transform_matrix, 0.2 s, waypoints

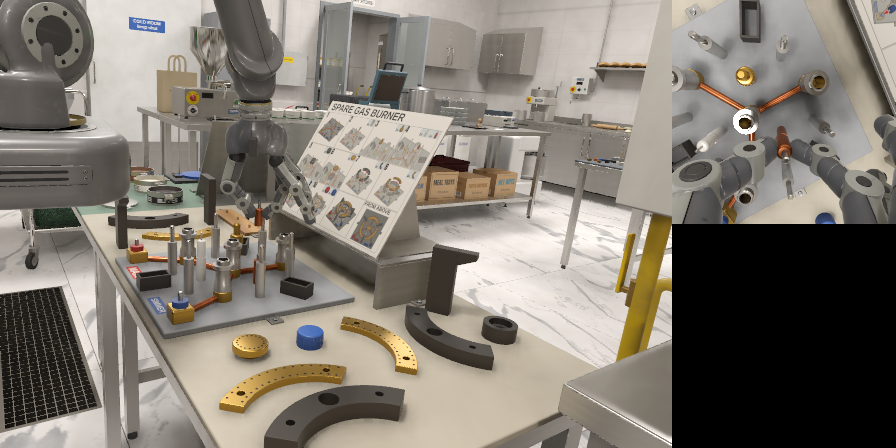R 428 169 158, 12 11 -99, 88 -46 5, 8, tips 0 -17 175, 30 95 176, 0 15 178, -30 98 175. Base. Camera 66 -740 405, 49 83 -27, 87 -49 8
matrix: 0.453 0.884 0.116 0.428 0.879 -0.465 0.106 0.169 0.147 0.054 -0.988 0.158; gripper: 0.008; thumb: 0.000 -0.017 0.175; index: 0.030 0.095 0.176; middle: 0.000 0.015 0.178; ring: -0.030 0.098 0.175
base: 0.000 0.000 0.000

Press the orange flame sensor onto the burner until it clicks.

matrix: 0.447 0.888 0.107 0.423 0.884 -0.456 0.097 0.149 0.135 0.051 -0.990 0.128; gripper: 0.000; thumb: 0.000 0.007 0.163; middle: 0.000 -0.026 0.154; ring: -0.030 0.098 0.176
